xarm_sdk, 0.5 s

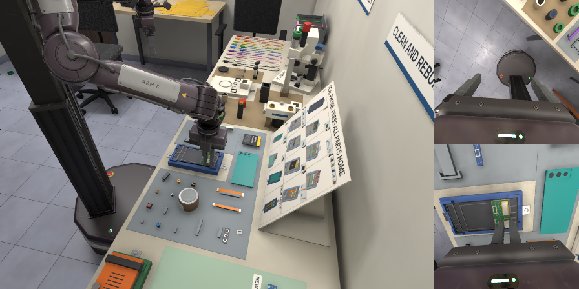R 367 -363 41, 0 0 -100, 85 -53 0, 10. L 268 148 237, 0 0 -100, 0 -100 0, 110. Base. Camera 200 -932 652, 24 70 -68, 95 -31 2
right.set_servo_cartesian([367.2, -362.6, 41.5, 179.8, -0.1, 58.2])
right.set_gripper_position(80)
left.set_servo_cartesian([268.3, 148.4, 236.6, -180.0, 0.1, 0.0])
left.set_gripper_position(850)
base.move(0.0, 0.0, 0.0)

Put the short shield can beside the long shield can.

right.set_servo_cartesian([367.5, -361.9, 36.3, 179.8, -0.1, 58.2])
right.set_gripper_position(69)
left.set_servo_cartesian([268.4, 148.2, 236.5, -180.0, 0.1, 0.0])
base.move(0.1, -0.1, 0.0)
